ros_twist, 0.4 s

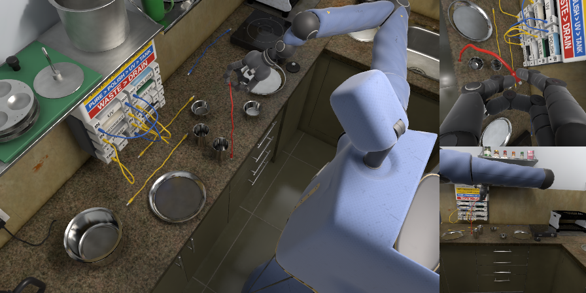R 610 -309 428, 59 29 -75, 80 -20 56, 0, tips 0 -6 169, 15 15 176, -15 -25 119. Base. Camera 106 567 1502, 30 -47 -83, -84 -54 0

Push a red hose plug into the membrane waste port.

twist: {linear: {x: 0.077, y: 0.154, z: -0.003}, angular: {x: 0.01, y: -0.16, z: 0.12}}
gripper: {position: 0.000}
thumb: {thumb_x: 0.000, thumb_y: 0.000, thumb_z: 0.000}
index: {index_x: 0.000, index_y: 0.000, index_z: 0.000}
middle: {middle_x: 0.000, middle_y: 0.000, middle_z: 0.000}
cmd_vel: {linear: {x: 0.000, y: 0.000}, angular: {z: 0.001}}
